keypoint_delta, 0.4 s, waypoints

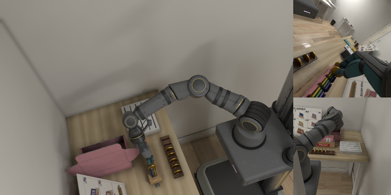R -134 1242 529, 4 100 -8, 41 -9 -91, 0, tips 14 35 104, 18 46 105, 3 45 105. Base. Camera 2195, -10 82 57, 99 12 0

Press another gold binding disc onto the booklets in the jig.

R500490500500500500500500500t505536476i498476486m501487492 B500500500
